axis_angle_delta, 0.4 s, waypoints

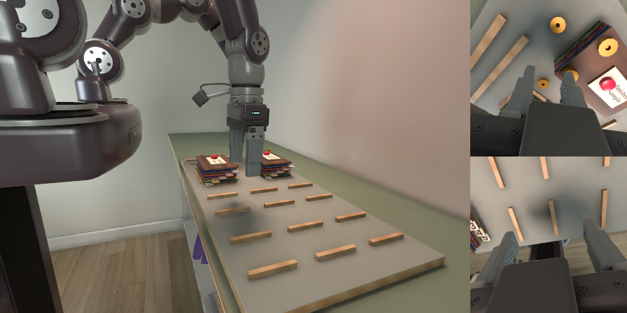R 354 -106 128, 1 0 -100, 0 -100 0, 86. L 493 215 106, -1 0 -100, 55 -83 -1, 36. Base. Camera 185 -514 261, 33 91 -26, 94 -34 3

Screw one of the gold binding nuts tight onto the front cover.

right position: 0.0 0.0 0.0; rotation: 0.03 1.00 -0.07 0.1
left position: 4.4 2.5 -2.2; rotation: 0.04 -0.03 1.00 10.9
base: 0.0 0.0 0.0
